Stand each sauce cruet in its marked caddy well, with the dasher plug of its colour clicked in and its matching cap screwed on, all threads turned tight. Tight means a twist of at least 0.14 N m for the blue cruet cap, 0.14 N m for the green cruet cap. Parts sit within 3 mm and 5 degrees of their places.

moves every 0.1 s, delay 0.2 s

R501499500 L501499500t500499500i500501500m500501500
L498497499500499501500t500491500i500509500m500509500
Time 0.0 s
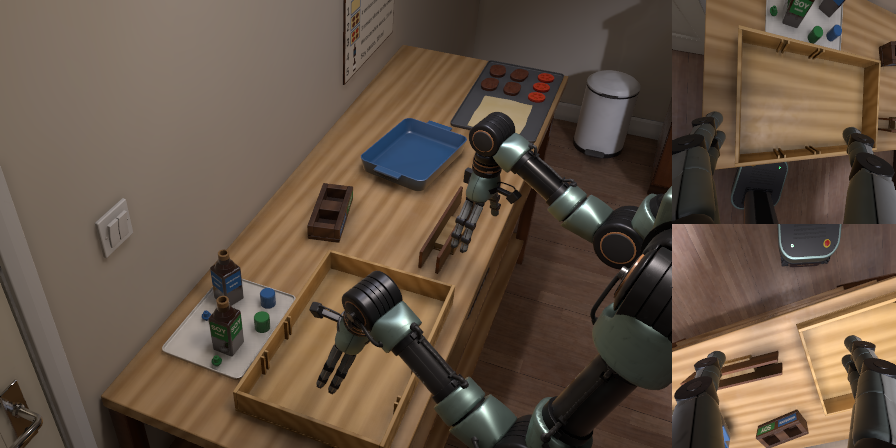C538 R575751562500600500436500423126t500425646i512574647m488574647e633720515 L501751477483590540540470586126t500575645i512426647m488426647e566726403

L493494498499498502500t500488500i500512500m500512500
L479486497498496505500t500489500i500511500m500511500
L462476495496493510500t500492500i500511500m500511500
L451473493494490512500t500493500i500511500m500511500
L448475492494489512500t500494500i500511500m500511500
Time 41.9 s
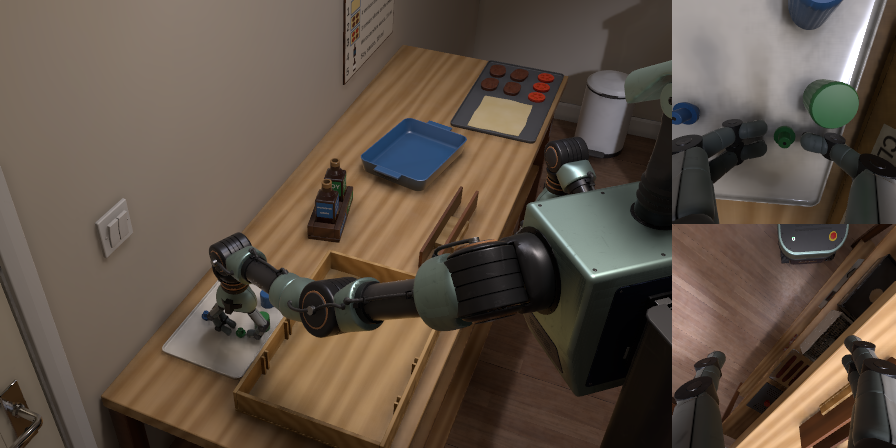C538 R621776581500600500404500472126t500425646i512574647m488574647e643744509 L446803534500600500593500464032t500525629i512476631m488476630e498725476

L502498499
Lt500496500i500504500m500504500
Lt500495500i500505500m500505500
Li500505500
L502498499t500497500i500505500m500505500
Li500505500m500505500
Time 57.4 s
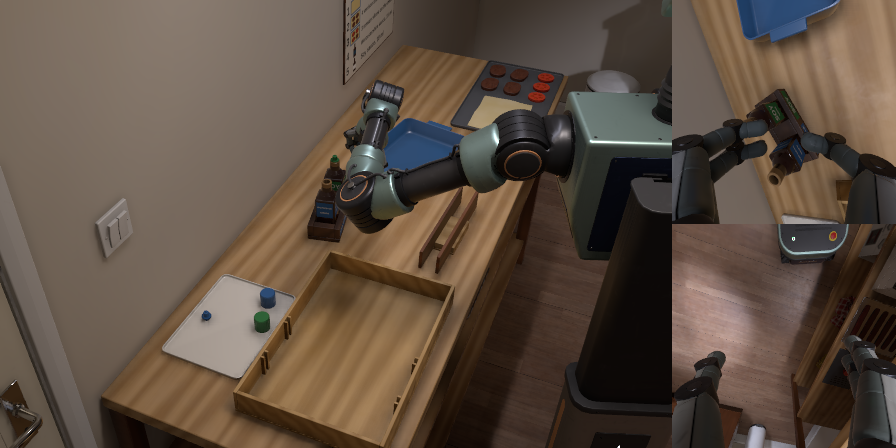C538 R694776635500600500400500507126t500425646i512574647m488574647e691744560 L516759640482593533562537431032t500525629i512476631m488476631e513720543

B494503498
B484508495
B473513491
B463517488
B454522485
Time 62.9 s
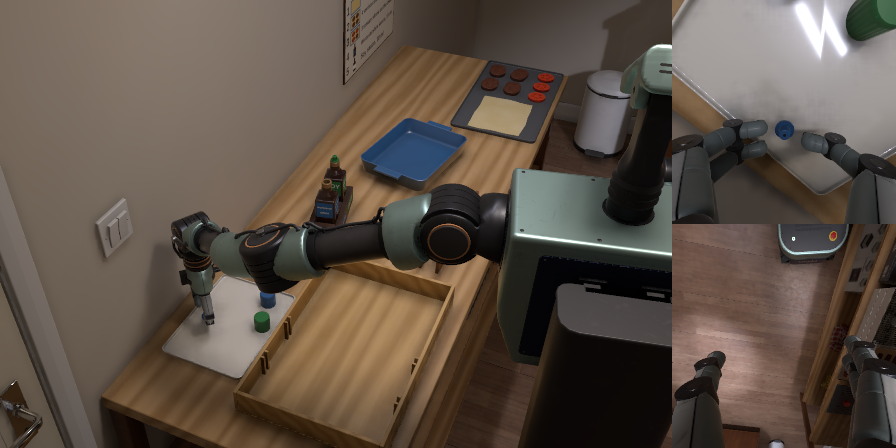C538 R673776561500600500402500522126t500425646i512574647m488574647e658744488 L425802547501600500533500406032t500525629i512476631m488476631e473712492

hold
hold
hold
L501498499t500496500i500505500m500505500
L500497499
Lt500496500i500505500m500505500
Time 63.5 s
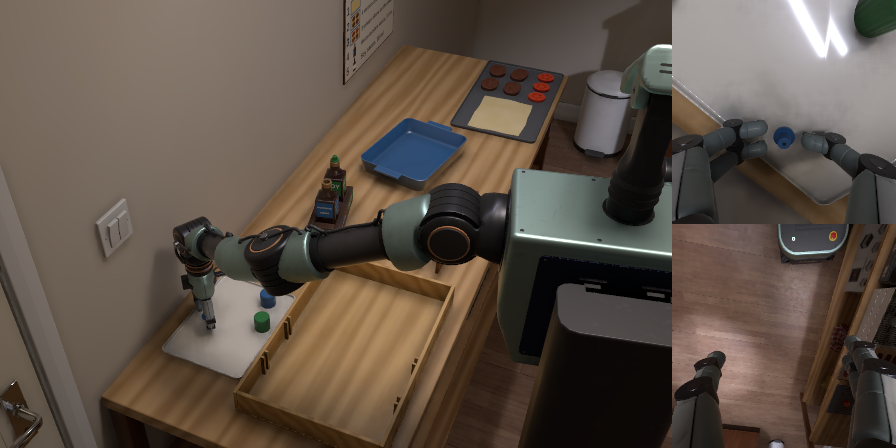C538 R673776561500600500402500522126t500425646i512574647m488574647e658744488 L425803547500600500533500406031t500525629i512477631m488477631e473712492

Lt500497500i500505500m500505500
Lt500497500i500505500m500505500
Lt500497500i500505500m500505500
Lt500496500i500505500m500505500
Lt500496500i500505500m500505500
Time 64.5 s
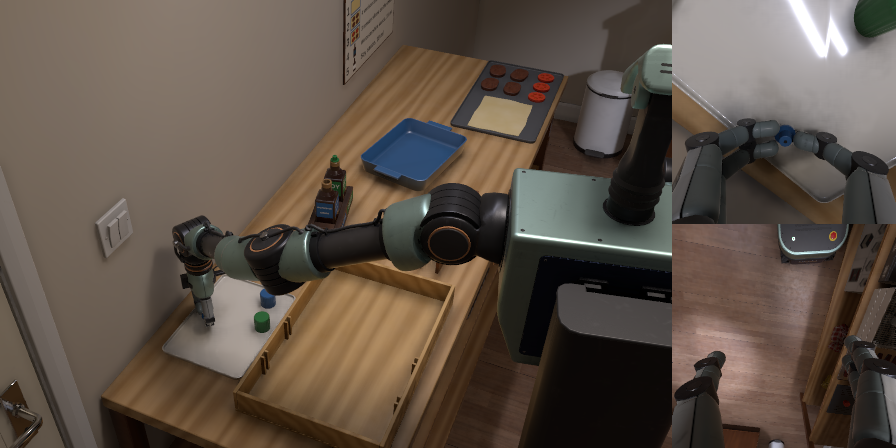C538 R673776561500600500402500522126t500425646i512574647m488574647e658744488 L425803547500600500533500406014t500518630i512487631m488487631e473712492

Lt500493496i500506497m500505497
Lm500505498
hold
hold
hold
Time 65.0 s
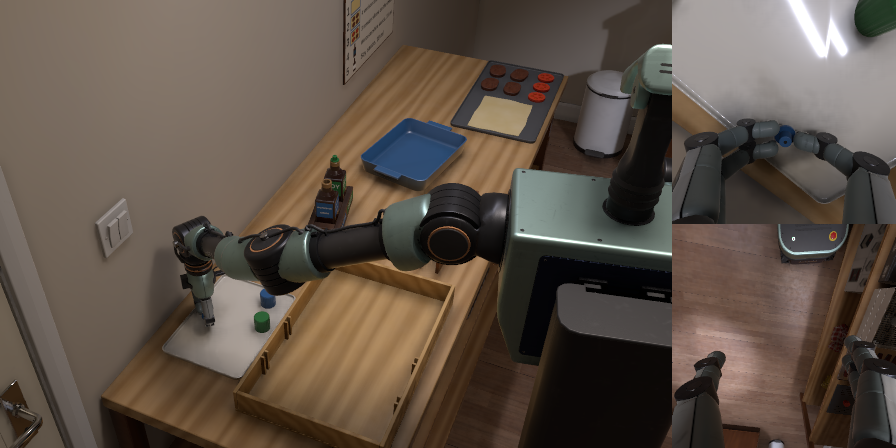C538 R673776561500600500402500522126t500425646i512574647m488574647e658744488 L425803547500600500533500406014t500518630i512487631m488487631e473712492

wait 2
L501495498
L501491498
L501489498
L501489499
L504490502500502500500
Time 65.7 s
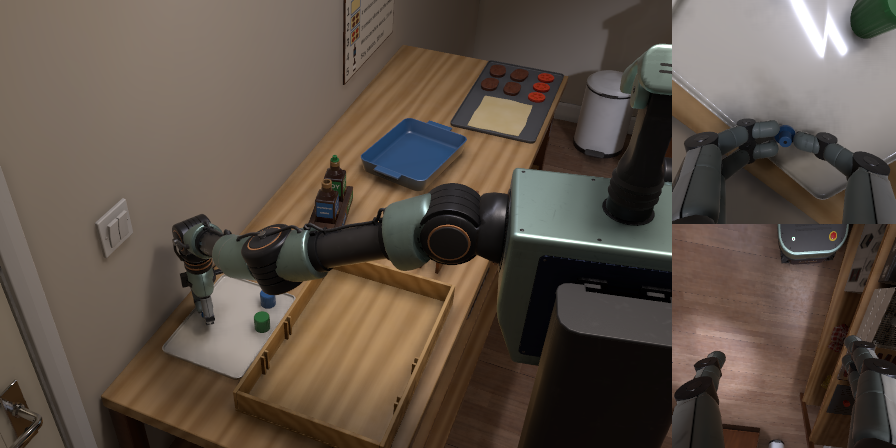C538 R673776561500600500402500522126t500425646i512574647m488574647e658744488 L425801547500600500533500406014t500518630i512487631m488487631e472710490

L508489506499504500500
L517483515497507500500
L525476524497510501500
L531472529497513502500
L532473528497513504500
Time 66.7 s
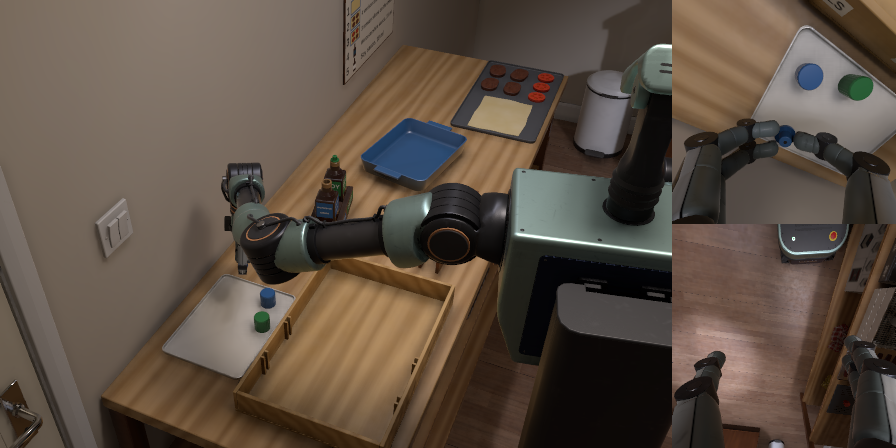C538 R673776561500600500402500522126t500425646i512574647m488574647e658744488 L450780571489599498502498400014t500518630i512488631m488487631e472708495

L543478533510508505500
L547479534512507505500
L549479534513506504500
L553477535516505502500
L553477533517505500500
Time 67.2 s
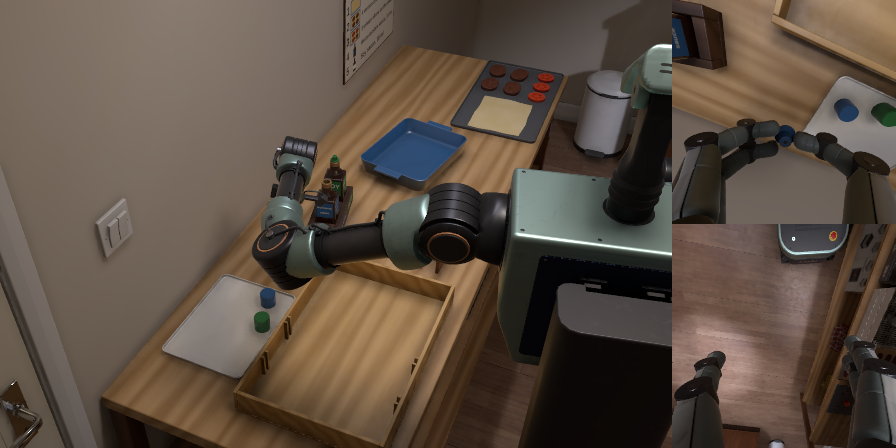C538 R673776561500600500402500522126t500425646i512574647m488574647e658744488 L474769590480596519487517402014t500518630i512488631m488487631e479717499

L554477531517505499500
L551479528516504498500
L538485519512502498500
L521491509507501498500
L509495503
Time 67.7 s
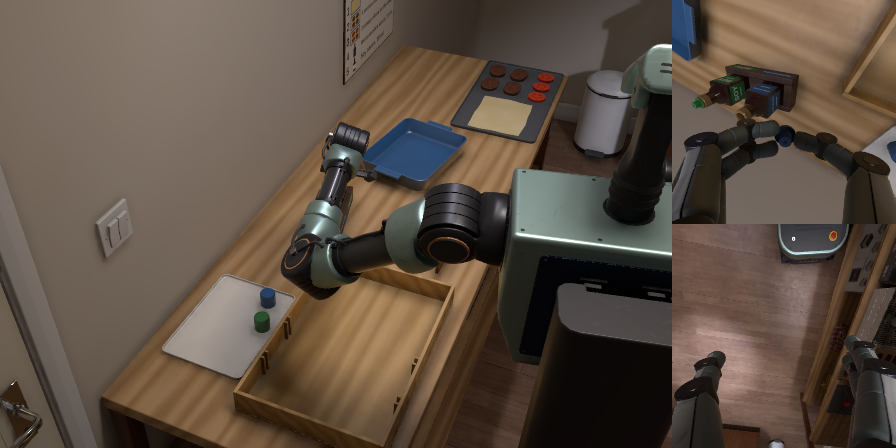C538 R673776561500600500402500522126t500425646i512574647m488574647e658744488 L499759606484588546482543412014t500518630i512488631m488487631e490728504

hold
hold
hold
hold
hold
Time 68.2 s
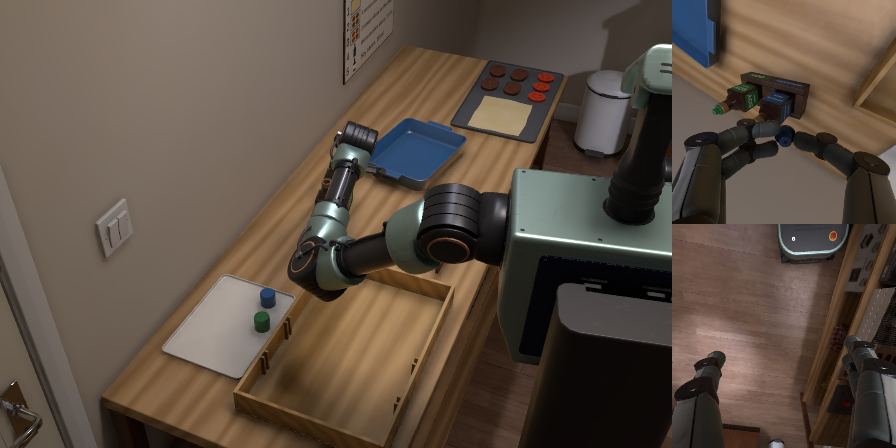C538 R673776561500600500402500522126t500425646i512574647m488574647e658744488 L502758607485587548482545413014t500518630i512488631m488487631e491729504

B502499502
B507494508
B515488516
B524482524
B532476531
B538470538
B544467544
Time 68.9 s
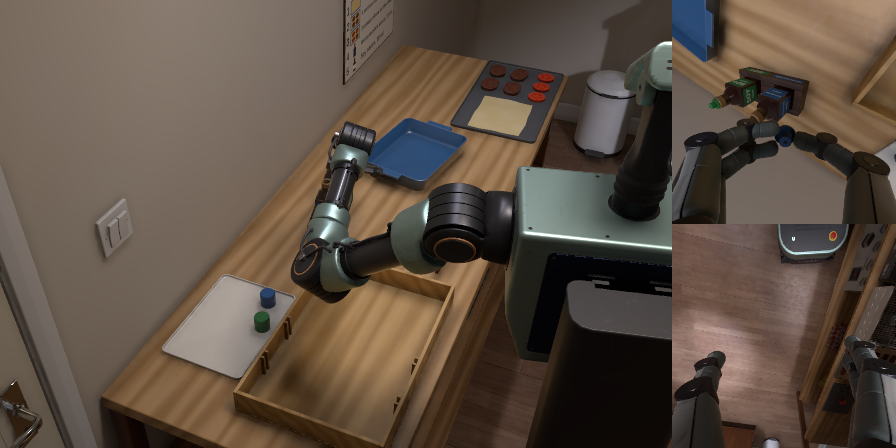C538 R673776571500600500401500516126t500425646i512574647m488574647e664744500 L499757607483586547486546412014t500518630i512488631m488487631e497729505

B550464550
B552462553
B555460556
B557459557
B555460554
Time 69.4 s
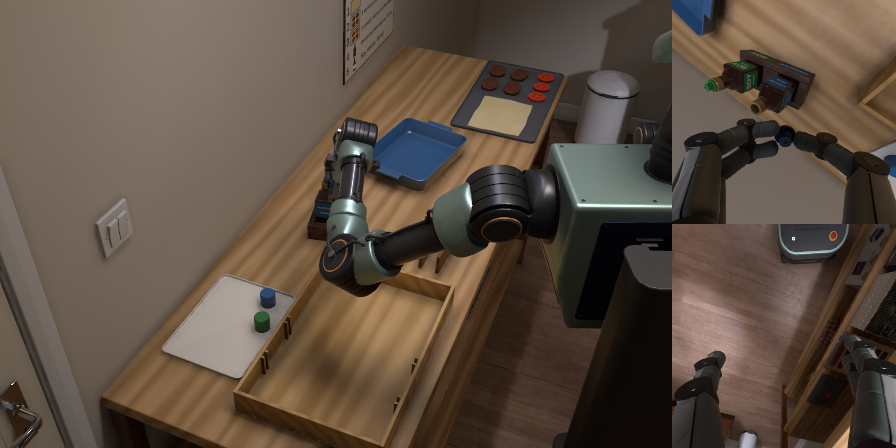C538 R671776609500600500400500496126t500425646i512574647m488574647e675744534 L494758609474587543504545411014t500518630i512488631m488487631e510729508

B553461553
B550463551
B547465548
B541470541
B535474536
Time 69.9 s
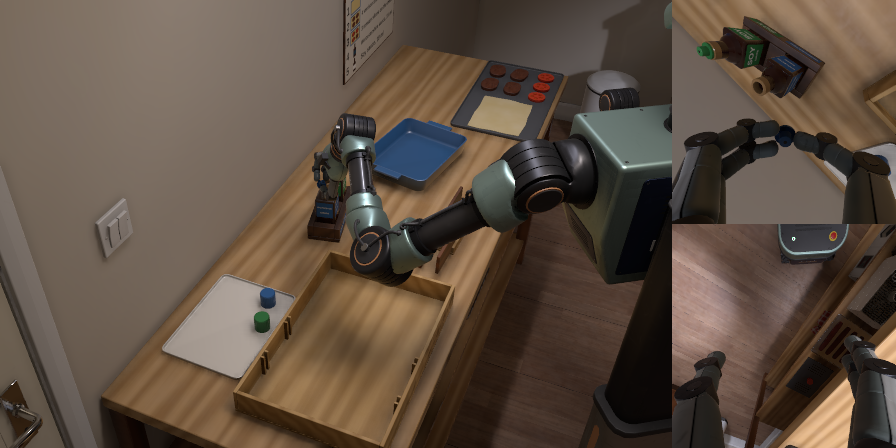C538 R662776645500600500403500477126t500425646i512574647m488574647e681744572 L489758611466587537521545413014t500518630i512487631m488487631e523729514

B528479529
B520484521
B512491512
hold
hold
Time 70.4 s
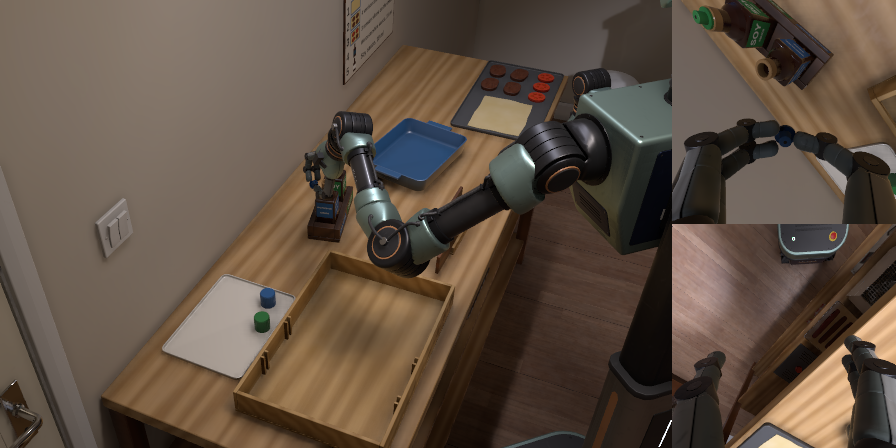C538 R655776661500600500405500468126t500425646i512574647m488574647e680745590 L485758611463587533529545416014t500518630i512488631m488487631e529729517

hold
hold
hold
hold
hold
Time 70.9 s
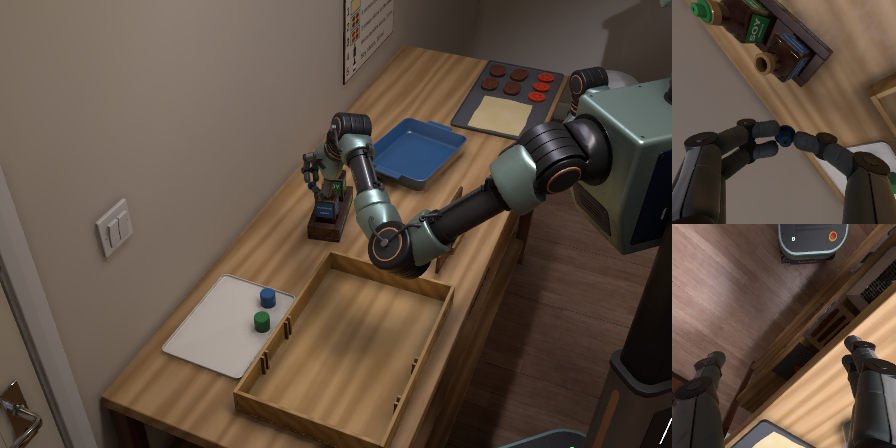C538 R655776661500600500405500468126t500425646i512574647m488574647e680744590 L485758610463587533530545416014t500518630i512488631m488487631e529729518

hold
hold
Lt500494497m500506497
hold
L502499502499500499500
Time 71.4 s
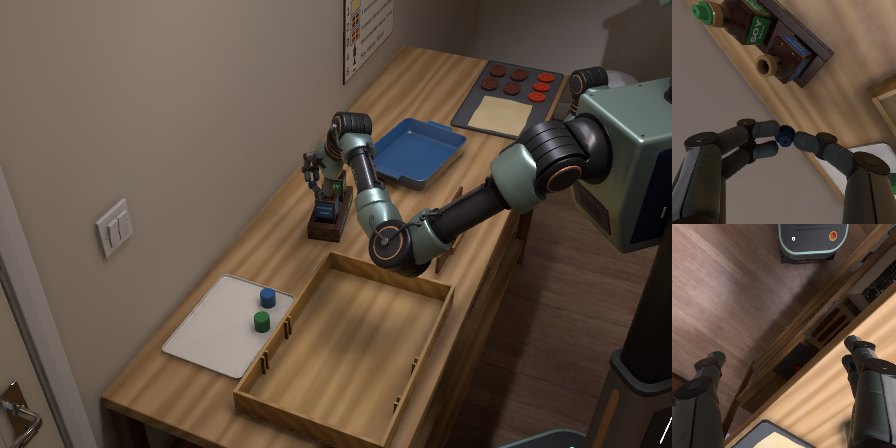C538 R655776661500600500405500468126t500425646i512574647m488574647e680744590 L485758611463587533530545416014t500518630i512488631m488487631e529729518

L503498505497501497500
L504498511495502494500
L505498518493502492500
L507498523490503489500
L508497525488503487500
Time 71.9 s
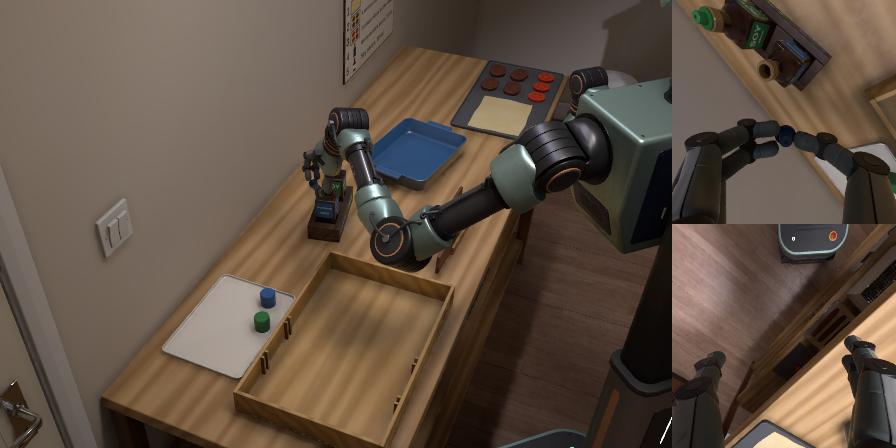C538 R655776661500600500405500468126t500425646i512574647m488574647e680744590 L486758614469590529531539413014t500518630i512488631m488488631e532730529

L507497522486503487500
L506497518486503486500
L505498512488502488500
L504498506490501491500
L502498502494500495500
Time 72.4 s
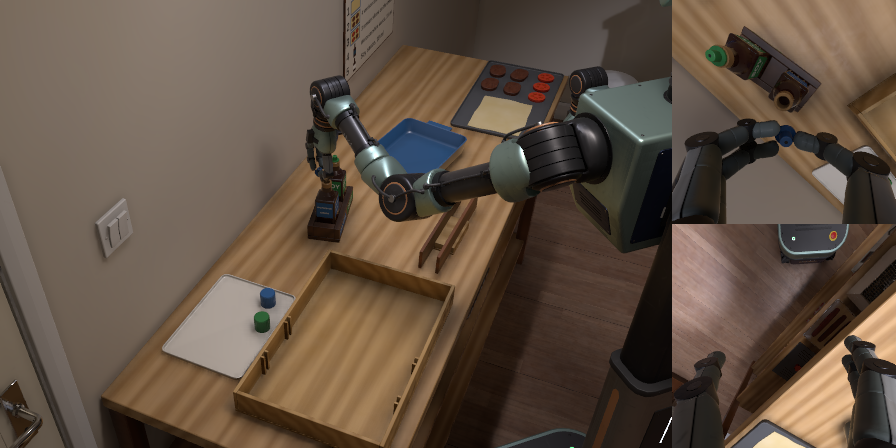C538 R655776661500600500405500468126t500425646i512574647m488574647e680744590 L489758626494600508531509406013t500518630i512488631m488488631e537718559

L501498500498500498500
hold
hold
hold
hold
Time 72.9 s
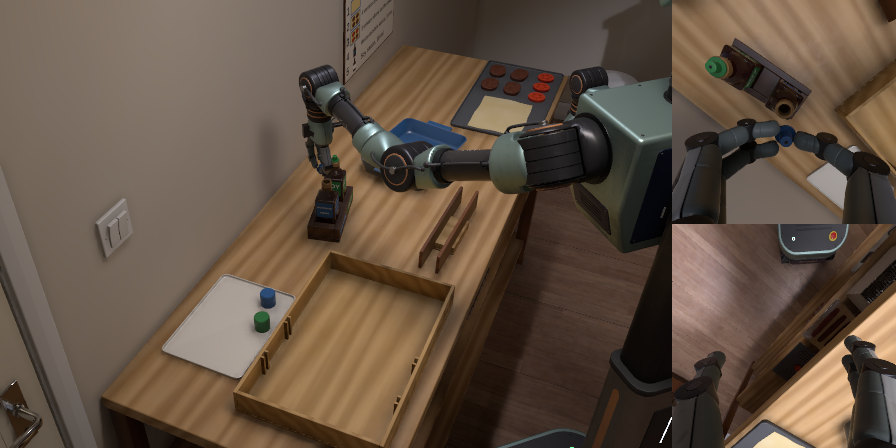C538 R655776661500600500405500468126t500425646i512574647m488574647e680744590 L490757627501600500531500405013t500518630i512488631m488488631e537713564

L503500500
L506502501499500500500t500493496i500505498m500505497
L508506502498500499500
L509509502497500498500
L507512501
L504514500
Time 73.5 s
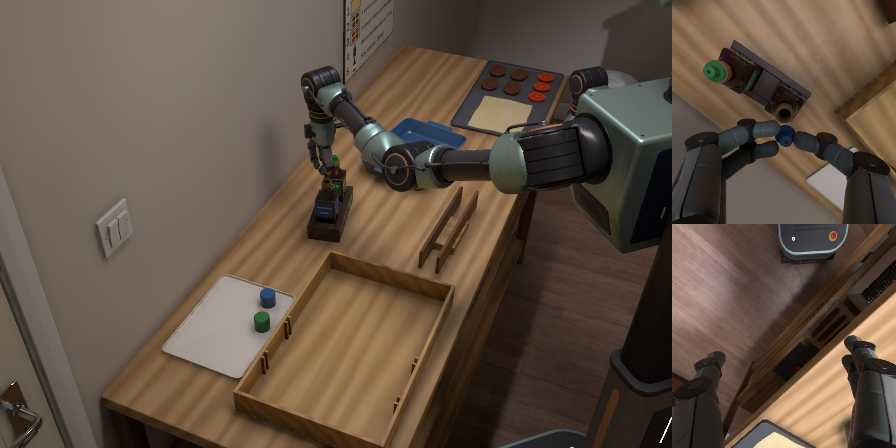C538 R655776661500600500405500468126t500425646i512574647m488574647e680744590 L492760628502600497531497405013t500518630i512488631m488488631e539713566

L502513499
L502509499
L502506499
hold
L501500499
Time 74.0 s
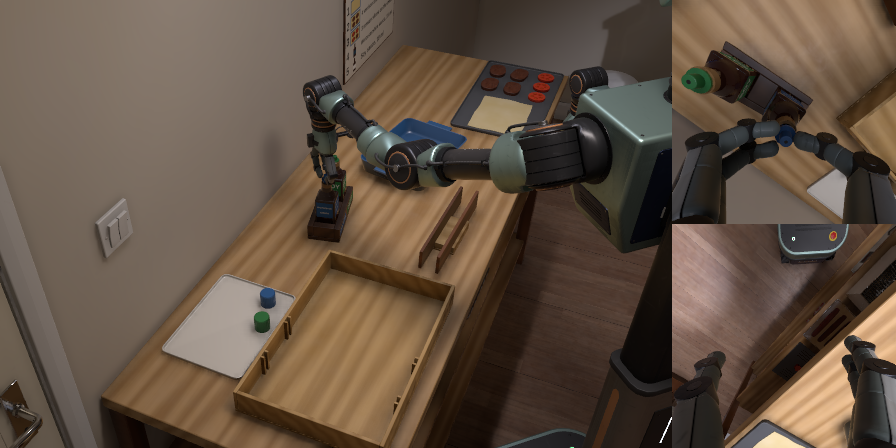C538 R655776661500600500405500468126t500425646i512574647m488574647e680744590 L493767628503600497531496405013t500518630i512488631m488488631e540713566

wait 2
L501499499t500496498i500502499m500503499
Lt500501500i500501500m500501500
Lt500502500i500498500m500498500
Lt500503500i500497500m500497500
L501497498t500505500i500493500m500493500
L502494498t500507500i500489500m500489500
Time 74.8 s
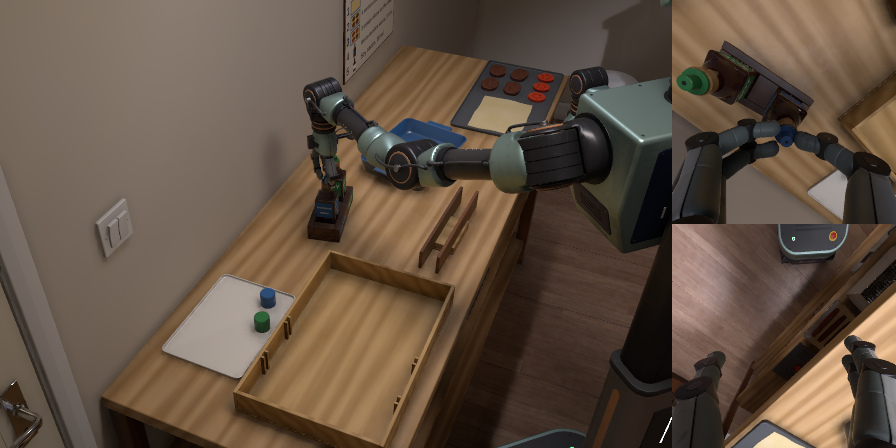C538 R655776661500600500405500468126t500425646i512574647m488574647e680744590 L493767628502600497531496405015t500519630i512487631m488487631e540713566

L502490499t500504500m500491500
L501488500t500502499
L499490506i500498499
L498495511
L498497511
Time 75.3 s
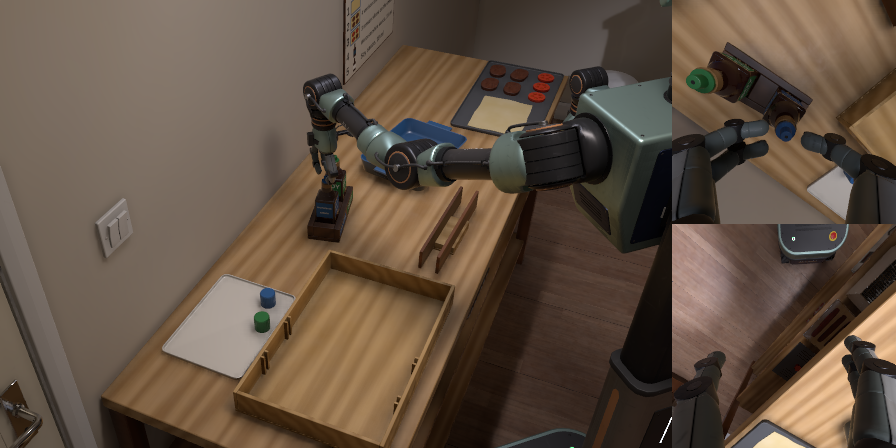C538 R655776661500600500405500468126t500425646i512574647m488574647e680744590 L493764629502600497531496405032t500525630i512476631m488476631e539711568

L499498507
L501498503
hold
hold
hold
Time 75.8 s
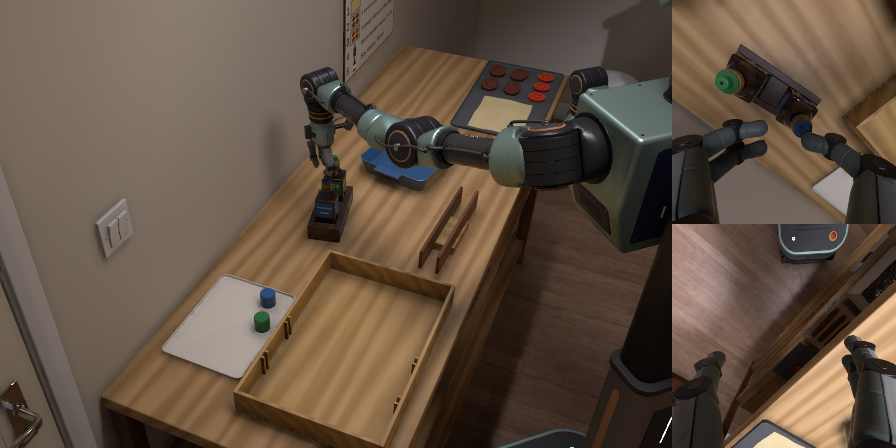C538 R655776661500600500405500468126t500425646i512574647m488574647e680744590 L491763634503600496531496405032t500526629i512476630m488476631e540703572

hold
hold
L502500498
L502503498
L502507498
L502510498
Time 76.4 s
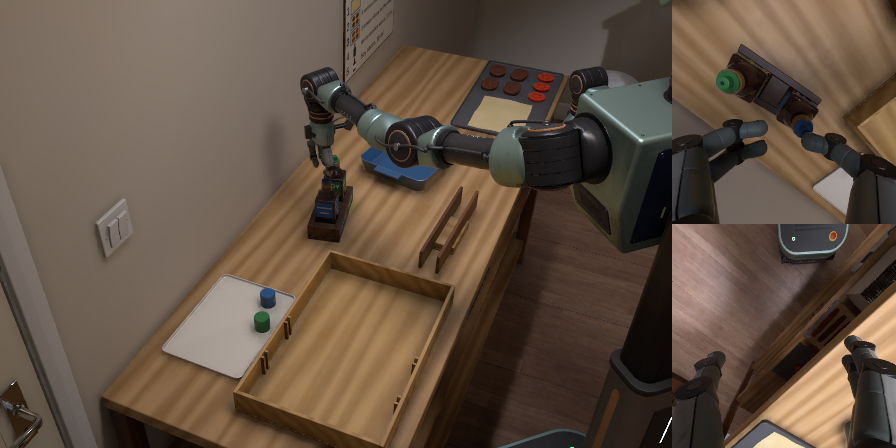C538 R655776661500600500405500468126t500425646i512574647m488574647e680744590 L491764633502600497531496405032t500526629i512476630m488476631e540703572

L502514499t500500501
L502517499
L501518500t500500504
L501518500t500501505
Lt500502508
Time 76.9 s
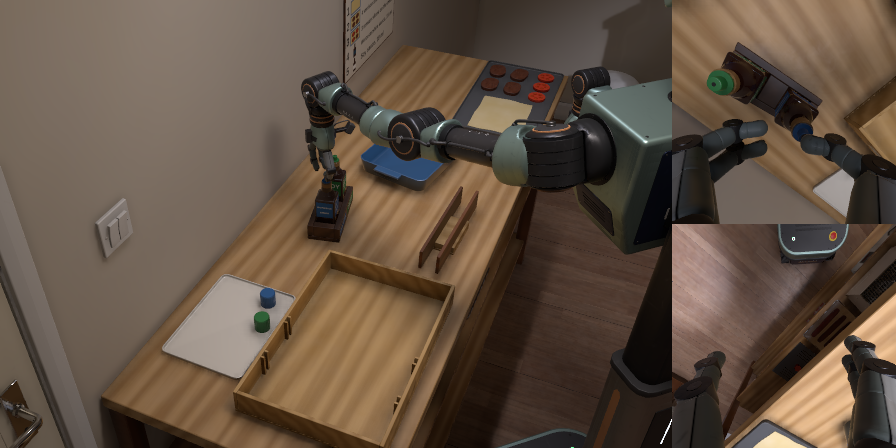C538 R656776660500600500405500468126t500425646i512574647m488574647e680744590 L492766633502600496531496405031t500524624i512476630m488476631e540699574

hold
Lt500502509
Lt500503510
L500516501t500509510i500494500m500495500
L500513501t500513510i500492500m500492500
L500508500t500515509
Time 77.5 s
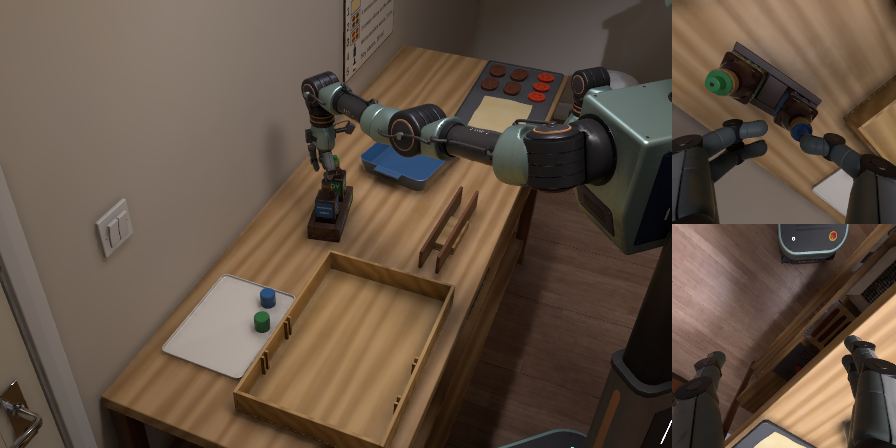C538 R656776661500600500405500468126t500425646i512574647m488574647e680744591 L492766633502600496531496405031t500524626i512476630m488476631e540698575

L499501496502498500500t500515508
L499493492504496502500t500515508
L498490486505493504500
L497494480508490506500t500508503
L495496478510488507500t500498497
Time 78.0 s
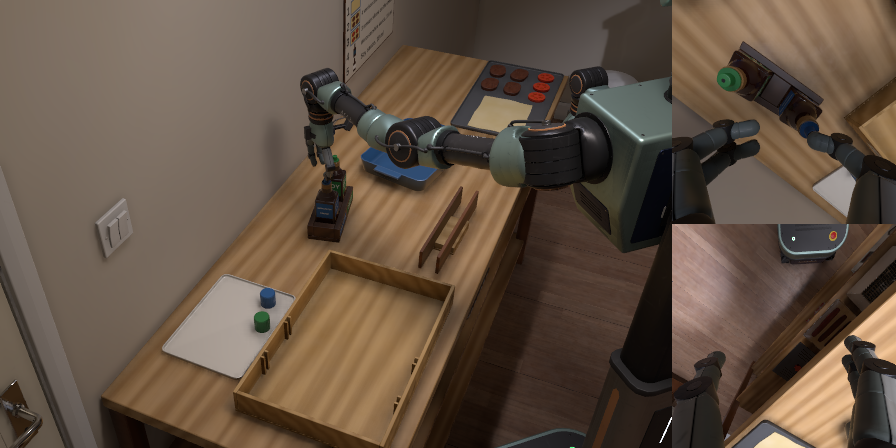C538 R655776662500600500405500468126t500425646i512574647m488574647e680745590 L491763633500600499534499406051t500537634i512469630m488468631e539710568

L495497477510487507500t500493494
L494497479509486507500t500492494
L491499471512481508500
L486500461516474509500
L483500451518469509500
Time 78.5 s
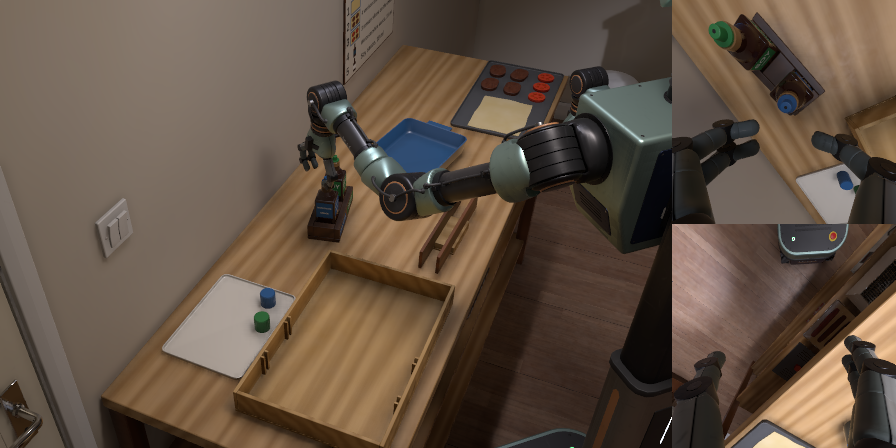C538 R655776661500600500405500468126t500425646i512574647m488574647e680744590 L487761622486598514554520418049t500534630i512469630m488468631e535727545

L482501446516466504500
L480506443514463499500
L478516442511461494500
L476526442508460489500
L475531443503460483500
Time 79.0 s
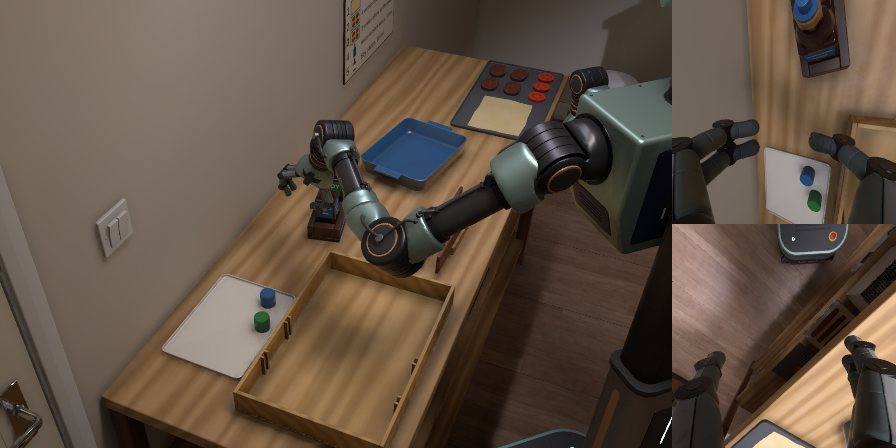C538 R655776661500600500405500468126t500425646i512574647m488574647e680744590 L475764595465590524587541473048t500533629i512469630m488468631e522717504

L474533442499460478500
L477531449496464478500
L482527458495470480500
L488522469496478483500
L494513481497487490500
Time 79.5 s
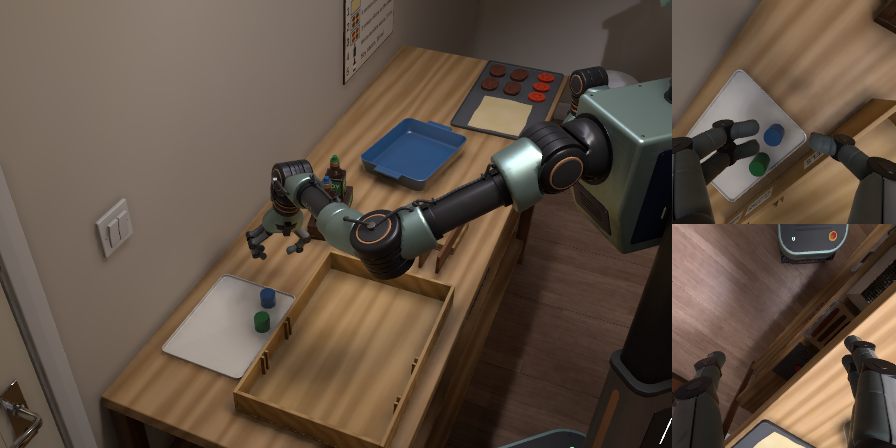C538 R655776661500600500405500468126t500425646i512574647m488574647e680744591 L461782564490599504590507544048t500533629i512469630m488468631e520713503

L499505491498494496500
hold
hold
hold
L502499499
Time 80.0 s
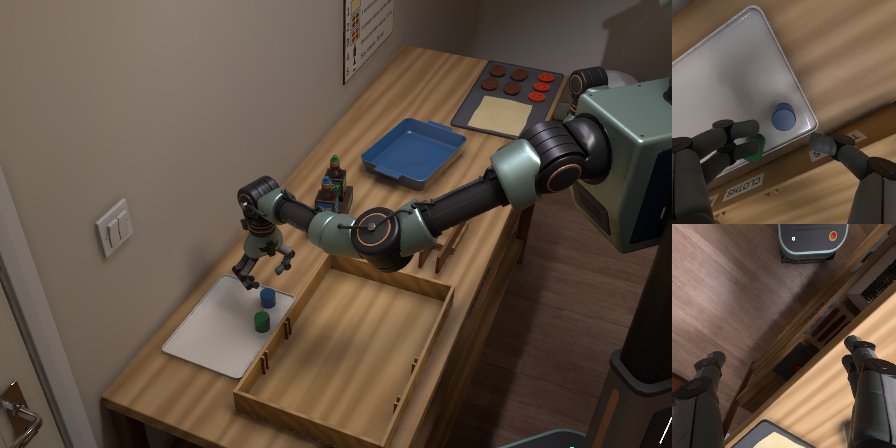C538 R655776661500600500405500468126t500425646i512574647m488574647e680744590 L459786560500600501584500554048t500533629i512469630m488468631e520715508

L502502499
L502506499499500500500
L502515498
L502522498500501500500
L501524499500501500500
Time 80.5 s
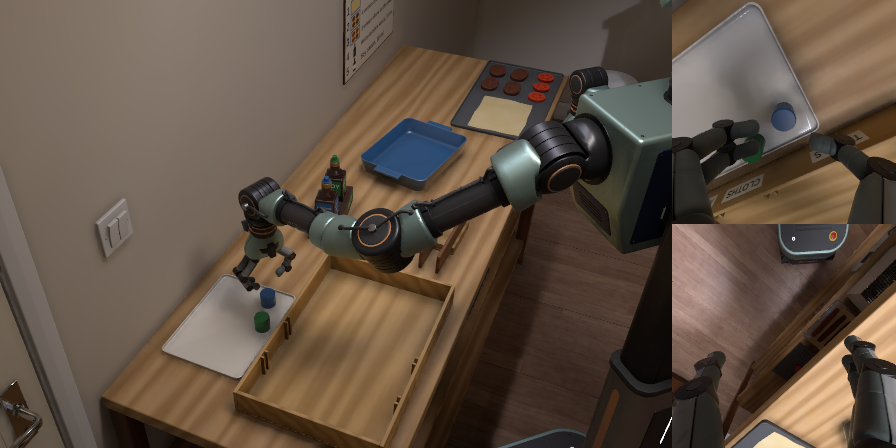C538 R655776661500600500405500468126t500425646i512574647m488574647e680744590 L459788559500600500584501554048t500533629i512469630m488468631e521717510

L502522499
L502515500
L501507499
L501501499
hold
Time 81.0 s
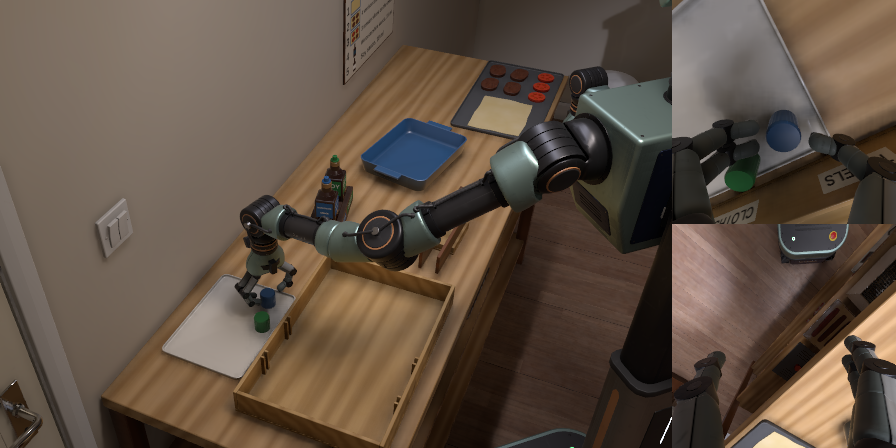C538 R655776661500600500405500468126t500425646i512574647m488574647e680744590 L459800559500600500584500554048t500533629i512469630m488468631e523721516

hold
hold
Lt500496500i500505500m500505499
hold
Li500505500m500505500
Lt500494500i500505500m500505500
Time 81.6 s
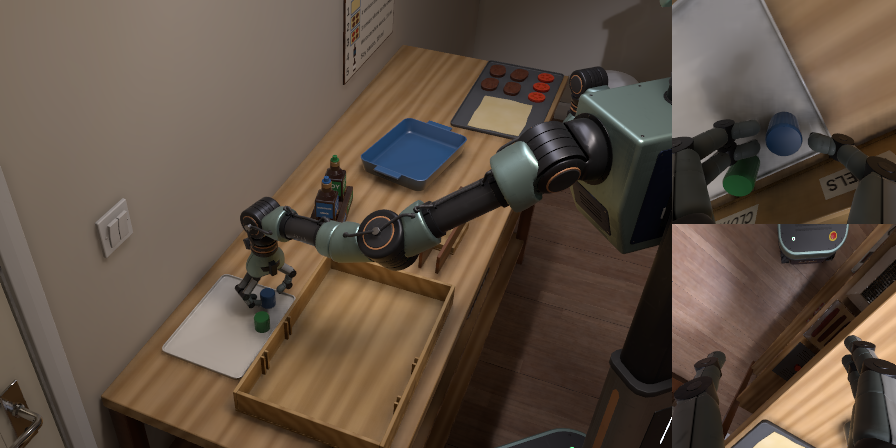C538 R655776661500600500405500468126t500425646i512574647m488574647e680744590 L459800559500600500584500554042t500530629i512472630m488471630e524721516

Li500505500m500505500
Li500505500m500505500
Lt500498500i500505500m500505500
Lt500503500i500500501m500505500
Li500499500m500505500
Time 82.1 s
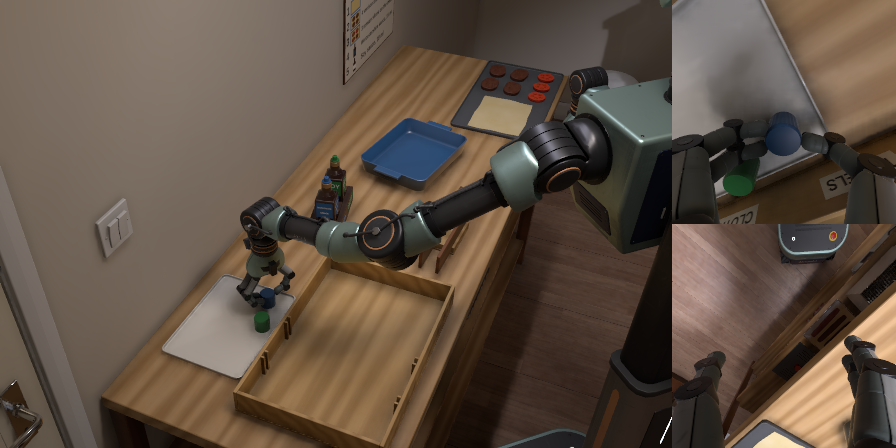C538 R655776661500600500405500468126t500425646i512574647m488574647e680744590 L459800559500600500584500554030t500525629i512478631m488478630e524721516

Lt500498499i500502499m500501499
Lt500491497i500507497m500505498
Lt500490496i500508497m500505497
Lt500493498i500506498
Lt500493497i500507497m500507497
